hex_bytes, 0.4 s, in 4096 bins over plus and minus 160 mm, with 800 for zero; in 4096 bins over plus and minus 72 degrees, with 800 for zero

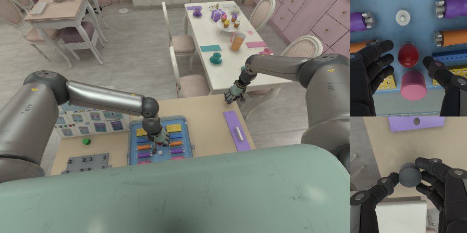R 387 726 513, -1 100 0, -99 -1 -12, 31, tips 0 -23 144, 23 19 146, 0 26 147, -23 18 146. L -90 696 212, 1 100 1, -100 1 9, 46, tips 0 32 145, 23 -31 147, 0 -31 147, -23 -31 147. Base. Camera 779, 0 89 46, 100 0 0

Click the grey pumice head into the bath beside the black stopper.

A43B265D1800800800DFC8008107F98007EB8008007DC7FA8007EF7F4811A2D59280080080095680082E7FF8007DD8018007D38018007D87FF800800800
